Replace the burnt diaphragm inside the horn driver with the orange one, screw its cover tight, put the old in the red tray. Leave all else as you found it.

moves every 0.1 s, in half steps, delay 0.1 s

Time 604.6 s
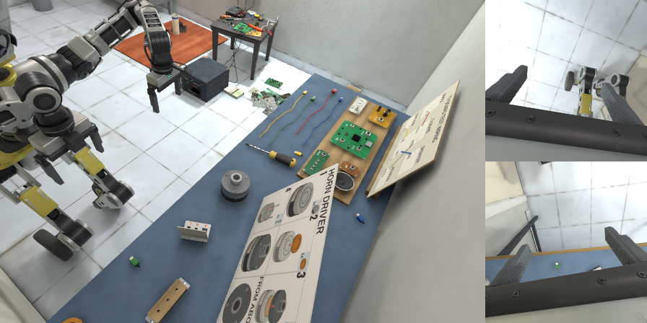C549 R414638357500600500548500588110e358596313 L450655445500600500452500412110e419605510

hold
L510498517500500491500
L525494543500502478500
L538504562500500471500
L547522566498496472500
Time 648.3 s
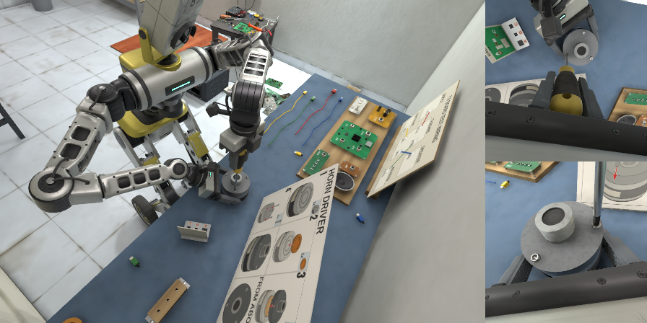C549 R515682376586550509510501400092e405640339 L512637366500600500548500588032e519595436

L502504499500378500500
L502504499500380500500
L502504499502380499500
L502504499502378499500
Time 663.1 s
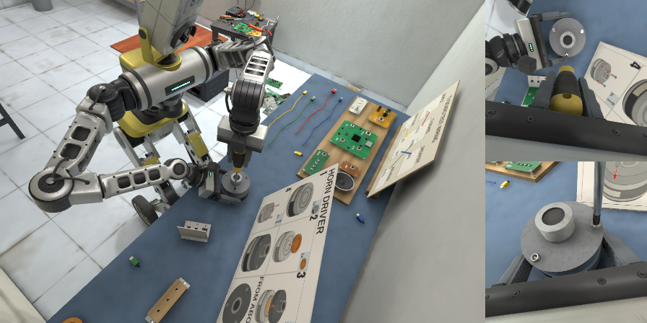C549 R515682376586550509510501400092e405640339 L512636366500600500600500495032e521597436

L501504497500376500500e488488503
L501504497500376500500
L501504497500378500500
L501504497500378500500
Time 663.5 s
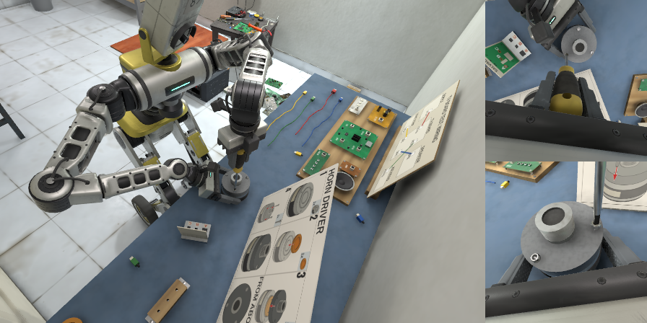C549 R515682376586550509510501400092e405640339 L512636366500600500566500575032e519594436

L504504498500378500500
L504504498500378500500
L502504499502378499500
L502504499502378499500
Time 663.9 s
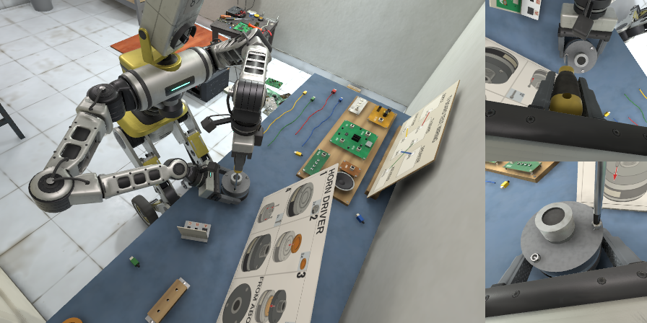C549 R515682376586550509510501400092e405640339 L512636366500600500494500600032e518593437

L503504501502378499500e487484506
L503504501500384500500
L501504502500426500500
hold
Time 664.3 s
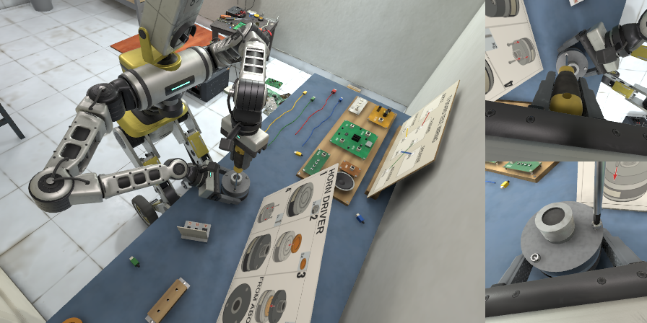C549 R515682376586550509510501400092e405640339 L513636366500600500420500560032e516590438

L500504500502496499500
hold
hold
L500492500500472500500
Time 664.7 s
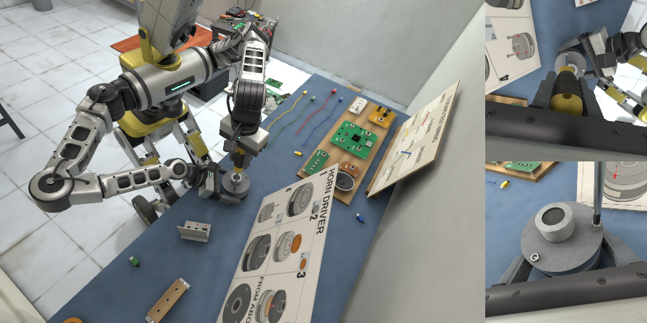C549 R515682376586550509510501400092e405640339 L513636366500600500419500559032e515590438

L502482499500458500500
L504484498500512500500
L504494498500580500500
L508500498500612500500
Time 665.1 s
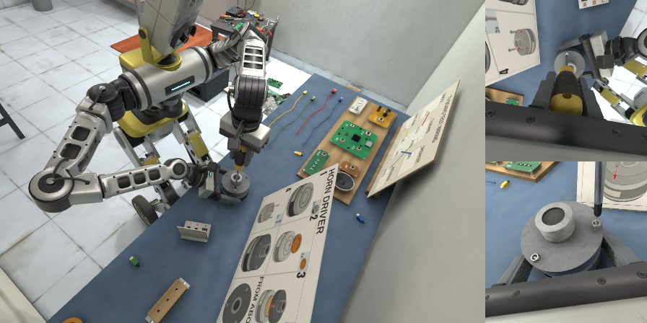C549 R515682376586550509510501400092e405640339 L513634366500600500426500568032e515590437

L513500498500618500500
L518500500500618500500
L519500502500618500500
L519500507498618501500
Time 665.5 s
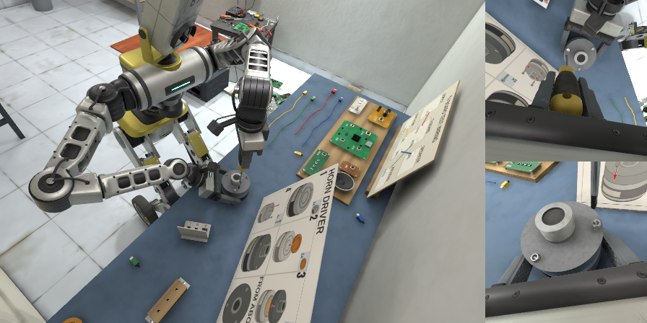C549 R515682376586550509510501400092e405640339 L516634366500600501505499600032e518593437

L519500511498618501500e521500512
L518500514500618500500e520498515
L517500516500618500500
L515500522500618500500
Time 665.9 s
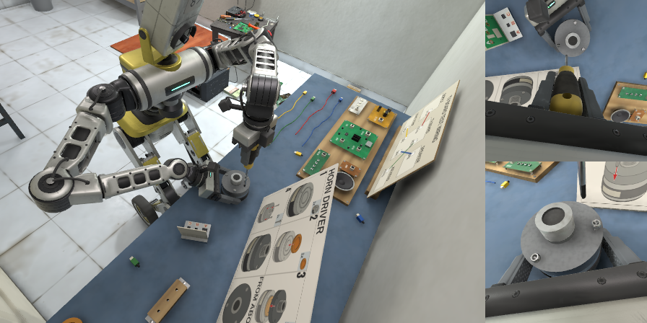C549 R515682376586550509510501400092e405640339 L520634369500600500580500560032e524593440

L514500524500618500500
L510500526500620500500
L506500526501620502500
L500500524501618502500
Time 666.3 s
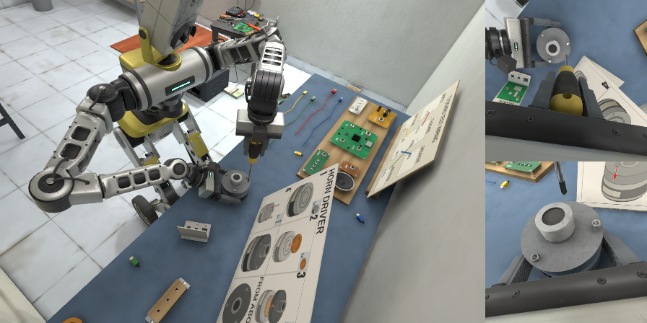C549 R515682376586550509510501400092e405640339 L522634375500600500597500476032e531594445

L500500522500618500500
L499500521498618501500e521504517
L499498516501618502500
L499500512500618500500
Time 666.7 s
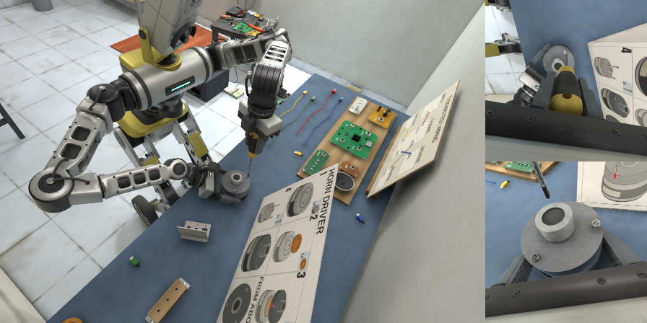C549 R515682376586550509510501400092e405640339 L522634379500600500543500410032e536596448

L499500507500618500500
L502500504500618500500
L502500499500618500500
L502500499500618500500e502504499
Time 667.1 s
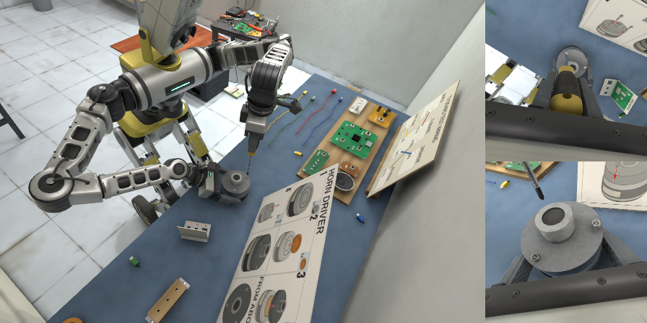C549 R515682376586550509510501400092e405640339 L522634380500600500458500409032e538600447

L502502499500618500500e499494503
L502506499500620500500
L504510498500612500500
L502508499500570500500
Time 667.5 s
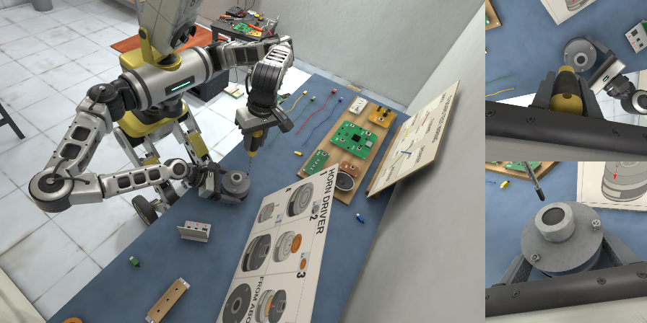C549 R515682376586550509510501400092e405640339 L522635380500600500404500473032e539601447

hold
L500500500500504500500
hold
hold
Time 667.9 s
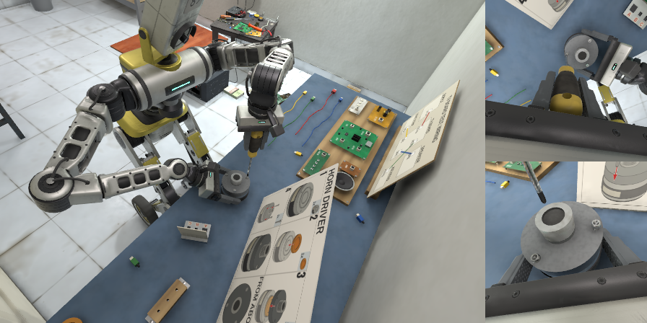C549 R515682376586550509510501400092e405640339 L522635380500600500401500485032e539601447

R500502500500502500490 L500506500
L497510499
L497512499
L500510500500492500500
